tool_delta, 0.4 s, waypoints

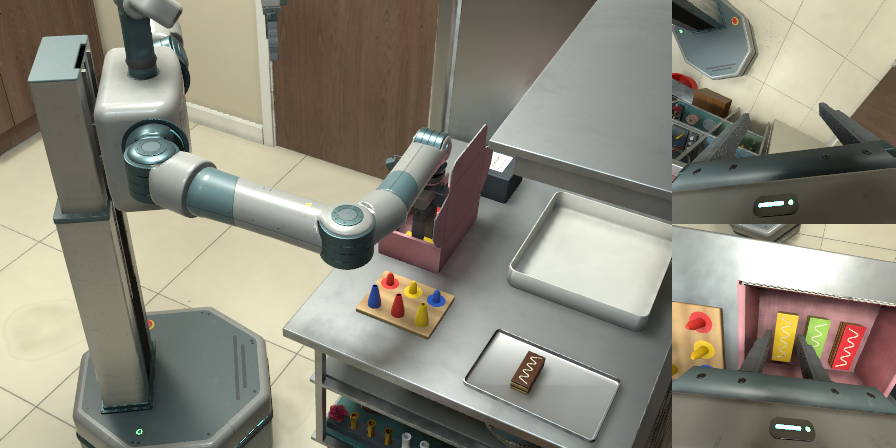R 205 1174 1420, 0 100 0, 50 0 87, 46. L -176 1004 2078, 0 100 0, -13 0 99, 128. Base. Camera 2040, 0 62 78, 100 0 0

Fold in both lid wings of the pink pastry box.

R513500421 L500500500500500500500 B500500500
